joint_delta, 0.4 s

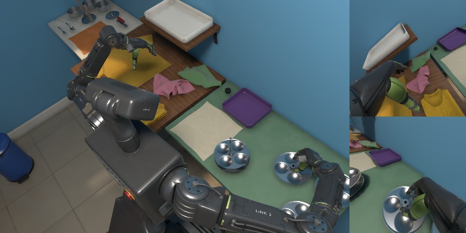R joints 66 62 -92 77 134 -40 -31, 500 -286 49, -22 46 -86, 90 43 0, 24, tips 15 20 124, 15 74 126, 6 44 74, -10 41 66, -21 39 59. L joints 9 72 30 120 76 -99 20, 377 429 318, 0 0 -100, -100 0 0, 96, tips 15 12 123, 21 -106 124, 4 -106 125, -13 -107 122, -28 -104 102. Torso joints 441. Base. Camera -121 -529 1182, 33 55 -77, 72 -67 -18

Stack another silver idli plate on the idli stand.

R492494504489503500492499t500500500i500500500m500500499r500500500l499500500 L500500499500500501500500 B500500500
